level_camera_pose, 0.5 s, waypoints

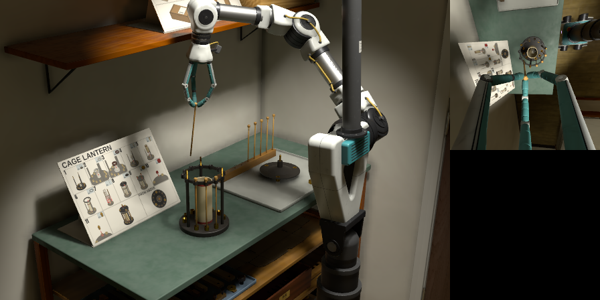R -97 656 1967, -10 99 4, 28 7 -96, 6, tips 0 -9 198, 10 5 199, -8 5 199. Base. Camera 1108, 0 38 92, 100 0 0
R476664742490599504528507404006t500500500i500500500m500500500 B500500500

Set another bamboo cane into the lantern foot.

R466709739497600499527500404000t500511496i483491492m517492492
